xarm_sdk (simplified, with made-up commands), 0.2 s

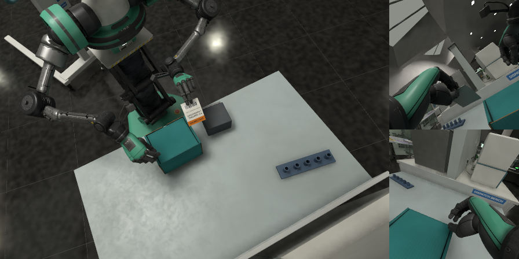R 577 -247 201, 24 38 -89, 96 -22 16, 7, tips 15 36 124, 24 57 125, 6 57 125, -10 40 66, -21 39 60. L 507 -7 222, 86 -27 -43, -41 13 -90, 0, tips 15 -43 123, 23 -52 126, 6 -53 125, -10 -42 56, -22 -42 51. Base. Camera 992 -304 1099, -38 23 -89, 67 74 -9
right.set_servo_cartesian([576.7, -247.0, 201.4, 169.8, -24.8, 81.3])
right.set_gripper_position(60)
right.move_thumb(14.8, 35.6, 124.3)
right.move_index(23.9, 57.4, 125.3)
right.move_middle(6.2, 57.4, 125.3)
right.move_ring(-9.9, 40.0, 66.1)
right.move_little(-21.4, 39.1, 59.8)
left.set_servo_cartesian([507.1, -6.5, 221.9, -115.4, 0.3, -107.4])
left.set_gripper_position(0)
left.move_thumb(14.9, -42.5, 123.4)
left.move_index(23.1, -52.2, 125.8)
left.move_middle(6.5, -53.2, 124.7)
left.move_ring(-10.4, -42.3, 55.8)
left.move_little(-22.1, -42.1, 50.5)
base.move(0.0, 0.0, 0.0)

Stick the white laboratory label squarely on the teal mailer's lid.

right.set_servo_cartesian([576.4, -247.3, 201.2, 169.8, -24.8, 81.3])
right.set_gripper_position(62)
right.move_thumb(14.8, 36.3, 124.8)
right.move_index(23.9, 57.5, 125.3)
right.move_middle(6.2, 57.6, 125.4)
right.move_ring(-10.0, 40.1, 65.6)
right.move_little(-21.0, 39.1, 59.4)
left.set_servo_cartesian([513.8, -61.6, 222.4, -115.4, 0.3, -105.9])
left.move_thumb(17.3, -60.6, 115.5)
left.move_index(20.7, -41.5, 121.5)
left.move_middle(5.6, -44.8, 120.4)
left.move_ring(-10.6, -42.5, 55.7)
left.move_little(-21.5, -41.6, 50.8)
base.move(-0.1, 0.0, 0.0)
